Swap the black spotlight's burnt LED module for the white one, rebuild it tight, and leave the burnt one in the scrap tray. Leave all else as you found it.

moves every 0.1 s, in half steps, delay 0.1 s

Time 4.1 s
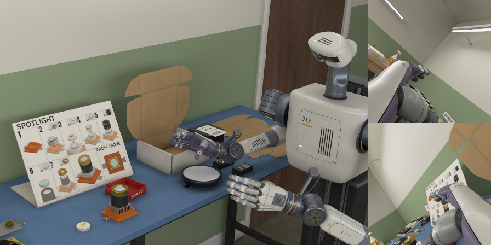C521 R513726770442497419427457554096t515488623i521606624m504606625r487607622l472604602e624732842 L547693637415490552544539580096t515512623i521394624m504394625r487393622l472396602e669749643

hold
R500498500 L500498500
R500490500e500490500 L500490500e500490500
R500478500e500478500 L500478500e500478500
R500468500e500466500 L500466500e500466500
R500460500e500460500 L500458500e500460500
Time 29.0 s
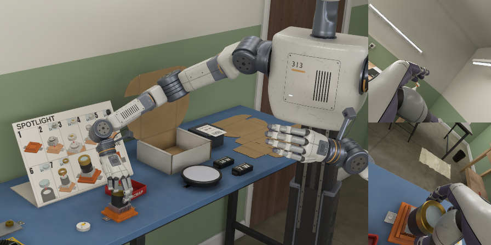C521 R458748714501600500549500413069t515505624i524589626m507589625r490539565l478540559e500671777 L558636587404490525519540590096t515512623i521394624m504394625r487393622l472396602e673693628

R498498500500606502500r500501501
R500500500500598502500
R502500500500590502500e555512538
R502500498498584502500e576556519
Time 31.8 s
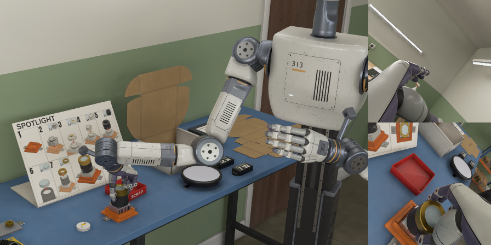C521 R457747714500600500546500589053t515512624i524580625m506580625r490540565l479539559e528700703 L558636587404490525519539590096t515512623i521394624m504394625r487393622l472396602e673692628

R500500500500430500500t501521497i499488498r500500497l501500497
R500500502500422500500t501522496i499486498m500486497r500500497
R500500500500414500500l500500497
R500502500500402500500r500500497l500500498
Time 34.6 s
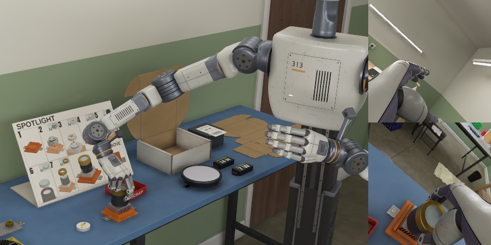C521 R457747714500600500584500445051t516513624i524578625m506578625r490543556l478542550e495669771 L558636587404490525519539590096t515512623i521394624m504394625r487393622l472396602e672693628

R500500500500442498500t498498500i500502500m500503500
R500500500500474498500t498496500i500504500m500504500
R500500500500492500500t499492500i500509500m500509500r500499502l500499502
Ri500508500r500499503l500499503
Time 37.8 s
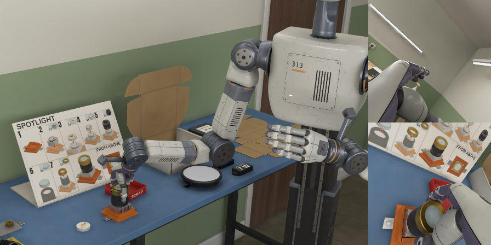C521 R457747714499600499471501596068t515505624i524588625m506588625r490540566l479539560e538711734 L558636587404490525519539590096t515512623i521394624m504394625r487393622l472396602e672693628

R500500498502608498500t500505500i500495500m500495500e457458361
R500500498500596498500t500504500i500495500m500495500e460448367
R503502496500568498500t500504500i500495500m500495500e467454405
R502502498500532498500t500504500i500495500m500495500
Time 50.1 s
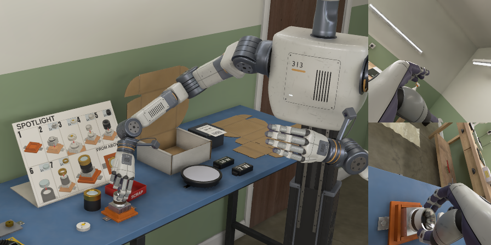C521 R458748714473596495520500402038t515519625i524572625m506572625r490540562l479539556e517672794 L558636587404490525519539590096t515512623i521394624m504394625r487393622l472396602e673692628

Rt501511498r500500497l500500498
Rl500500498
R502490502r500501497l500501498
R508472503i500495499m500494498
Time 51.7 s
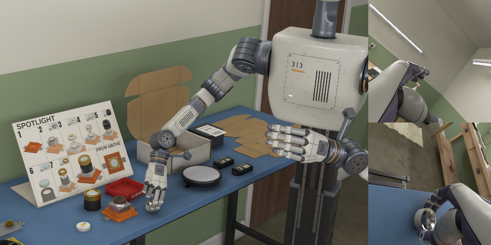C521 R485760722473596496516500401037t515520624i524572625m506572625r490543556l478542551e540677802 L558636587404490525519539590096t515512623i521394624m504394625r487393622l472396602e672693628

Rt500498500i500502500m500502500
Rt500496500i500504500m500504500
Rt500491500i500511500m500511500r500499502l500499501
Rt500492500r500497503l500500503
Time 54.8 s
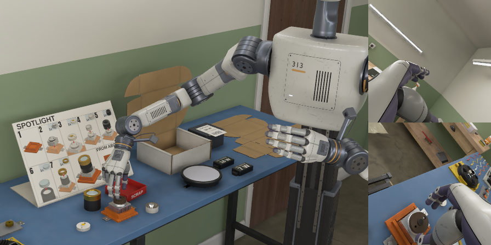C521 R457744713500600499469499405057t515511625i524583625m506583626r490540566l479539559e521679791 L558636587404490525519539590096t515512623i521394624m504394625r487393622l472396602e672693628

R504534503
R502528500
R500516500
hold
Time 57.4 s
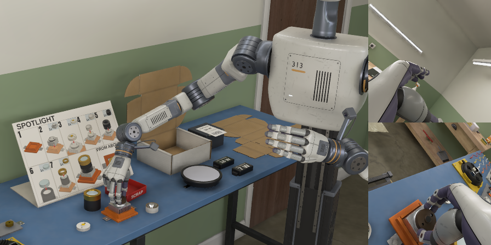C521 R458751714500600499469499405038t515519624i524572626m506573625r490540558l479540553e522681790 L558636587404490525519539590096t515512623i521394624m504394625r487393622l472396602e672693628

R508470527500522528500r499501499l500501499e570506532
R515482551497538540500t501515497i500493498m500492498r499501499e625532529
R517490569490552545500t501515497r500502499e669558505
R517498585485564536500e685572473
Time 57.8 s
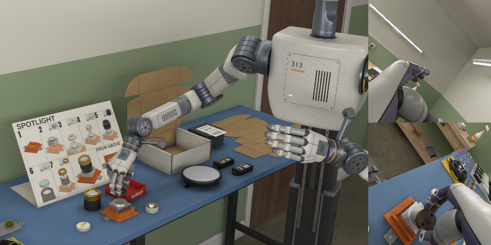C521 R458745717488599499460495409038t515519624i523572626m506573625r490541556l478542552e534682795 L558636587404490525519539590096t515512623i521394624m504394625r487393622l472396602e673692628

R513506595481572520500i499493499m500491498e670570441
R509516596480572497500e625560426
R508528592483570477500e573548427
R504536577487560464500e522538440
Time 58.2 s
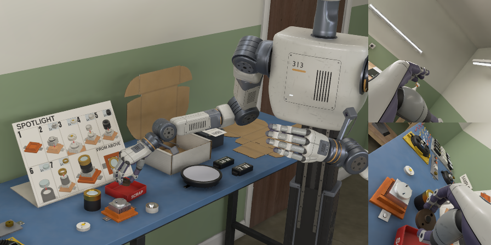C521 R461745737469595499423475441037t515519624i524571625m506572626r490543556l478542551e567695786 L558636587404490525519539590096t515512623i521394624m504394625r487393622l472396602e672692628

R499544563492548456500
R498550542497534463500
R497556522499518476500e468504500
R499550506e478494515
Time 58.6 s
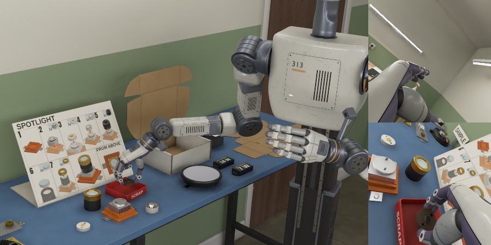C521 R462753750494600499404494473037t515519624i524571625m506572626r490543556l478542551e567701778 L558636587404490525519539590096t515512623i521394624m504394625r487393622l472396602e673692628

R500540502e483490518
R500524500t500508499i499497499m500496499e490492513
R500508500t500499500i500499500m500499500e492490515
Rt500498500i500502500m500502500e494492513
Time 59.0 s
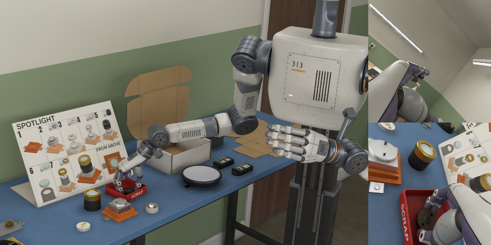C521 R462762751499600499403499476038t515519624i524571625m506573626r490543556l478542551e564700780 L558636587404490525519539590096t515512623i521394624m504394625r487393622l472396602e673692628

Rt500496500i500504500m500504500
Rt500494500i500509500m500508500r500499502l500499501
R500500500500502500500t500495500m500507499r500497503l500500503
Rt500498500i500504500m500504499r500498506l500499504
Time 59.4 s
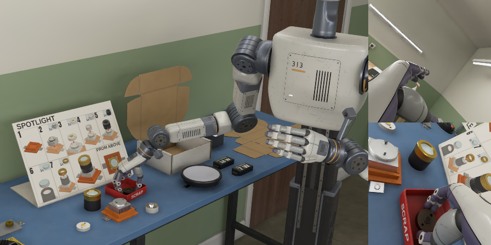C521 R462762751499600499403498475046t515515624i524576625m507577626r490543556l478542551e563699782 L558636587404490525519539590096t515512623i521394624m504394625r487393622l472396602e673693628

Rt500501500r500499504
R500496500m500499500r500500503l501497504
R500474500r500500502l501498503e492480529
R498450498500500502500t500497500i500503500m500502500l501499503e492472541
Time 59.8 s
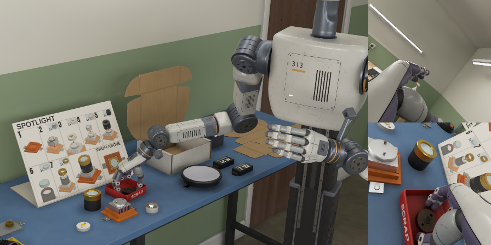C521 R462762751499600500403499476052t515513624i524580625m507581625r490541561l478541555e563699782 L558636587404490525519539590096t515512623i521394624m504394625r487393622l472396602e673693628

R492428485498500512500t500497500r500500502e501474535
R487422466496502526500r500500502l500500502e509482521
R474436436495506540500e513504494
R464458410494508546500r500500502e513538447
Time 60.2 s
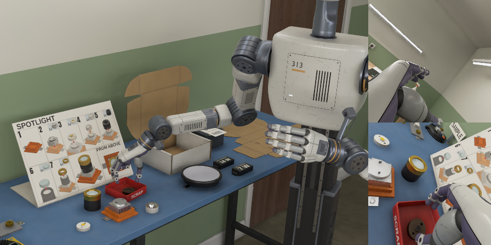C521 R460749748490600499403490477056t515511624i524582625m507582625r491540564l479539559e563694788 L558636587404490525519540590096t515512623i521394624m504394625r487393622l472396602e672693628

R454478395493508535500e498562409
R449490390495508522500e470556411
R447502390497508508500e435538429
R444508391498508498500e421532429
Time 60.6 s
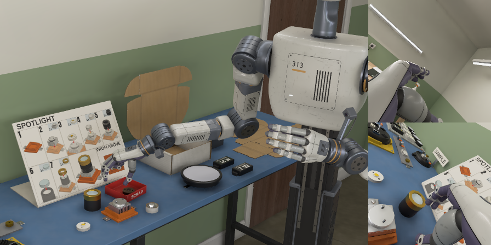C521 R451743728467594496407466483057t515511624i524583625m507583625r491540566l479539560e562703775 L558636587404490525519539590096t515512623i521394624m504394625r487393622l472396602e672693628

R442514395498508486500
R443520397502506474500
R447526402502506468500
R452530411503504466500
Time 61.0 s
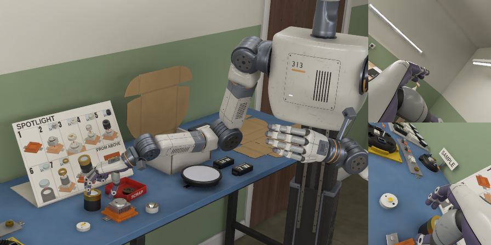C521 R440746707474597497404474489057t515511624i524583625m507583625r491540566l479539560e544709758 L558636587404490525519539590096t515512623i521394624m504394625r487393622l472396602e672693628

R460534426502504468500
R469534443503502476500
R477534459502502484500
R486530470
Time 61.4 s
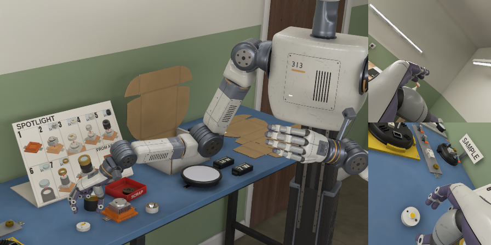C521 R433752693494600499401494491057t515511624i524583625m507583625r491540566l479539560e528707741 L558636587404490525519539590096t515512623i521394624m504394625r487393622l472396602e672693628

R492518483500500498500
hold
hold
hold
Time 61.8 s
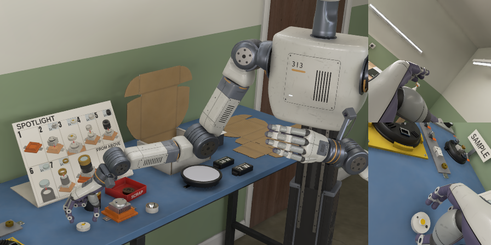C521 R430757687499600500400499491057t515511624i524583625m507583625r491540566l479539560e524706736 L558636587404490525519539590096t515512623i521394624m504394625r487393622l472396602e672693628

hold
R501516504
R501530506
R501534506
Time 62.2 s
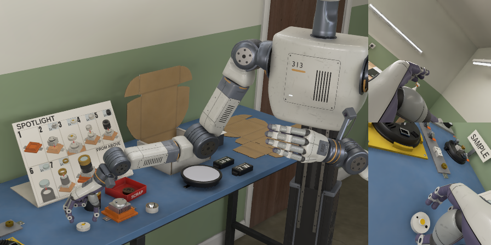C521 R430757688498600500400498491057t515511624i524583625m507583625r491540566l479539560e525706736 L558636587404490525519539590096t515512623i521394624m504394625r487393622l472396602e672693628

R500526502
R500516500
hold
hold
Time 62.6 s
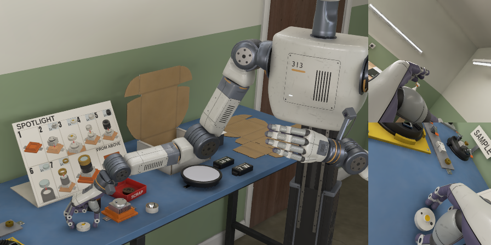C521 R430763689499600500400499491057t515511624i524583625m507583625r491540566l479539560e525706736 L558636587404490525519539590096t515512623i521394624m504394625r487393622l472396602e672693628

R502502500t500505500i500495500m500495500
hold
Ri500495500m500495500
Rt500505500i500495500m500495500
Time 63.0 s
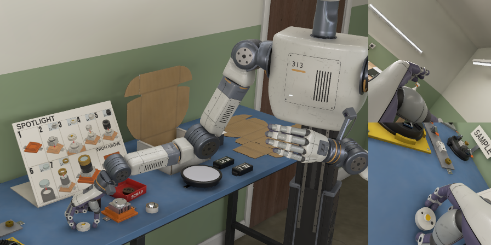C521 R431763689499600500400499491050t515513625i524579625m507578625r491540566l479539560e525706736 L558636587404490525519539590096t515512623i521394624m504394625r487393622l472396602e672693628

Rt500504500i500495500m500495500
Rt500504500i500495500m500495500
R498502500t500505500i500495500m500495500
Rt500505500i500495500m500495500
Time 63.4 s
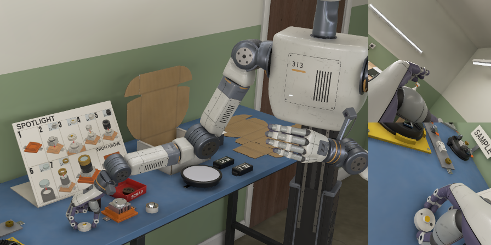C521 R431763689499600500400499491042t515516625i524573625m507573625r491540566l479539560e525706736 L558636587404490525519539590096t515512623i521394624m504394625r487393622l472396602e672693628

Rt500501500i500494500m500495500
Rt500504499i499498499m500499499
Rt501510499i499497499m500498499r500500498l500501498
Rt501517497i499495498m500496498r500500497l501500497
Rt501517497m499494498
Rt501516497i499492498m499493498r499500497l501501497
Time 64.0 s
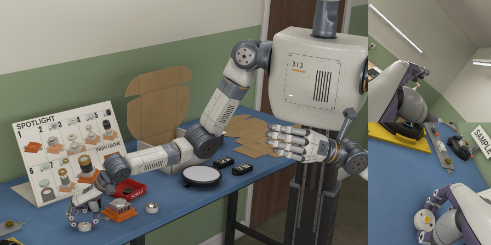C521 R431763688499600500400499491039t515517624i524571625m507571625r491541564l479539558e525706736 L558636587404490525519539590096t515512623i521394624m504394625r487393622l472396602e672693628

Rr499500497l501500497
hold
Ri499492499r500500497l500500498
hold
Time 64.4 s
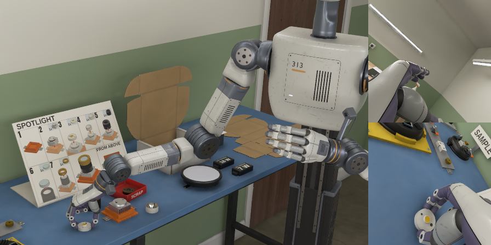C521 R431763688499600500400499491038t515518624i524571625m506570625r490540560l479539555e525706736 L558636587404490525519539590096t515512623i521394624m504394625r487393622l472396602e672693628

R500490500r500501497l500500498
R500468500
R503446505500488500500r500501498l500501498
R510434514500466500500
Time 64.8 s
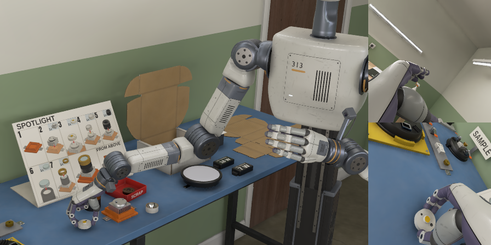C521 R431761689499600500400499491038t515518624i524571626m506570625r490541558l479539553e525706737 L558636587404490525519539590096t515512623i521394624m504394625r487393622l472396602e672693628

R519438521500444500500
R527452526500428498500r500501499l500501499
R531466526500420498500
R530476528500418498500
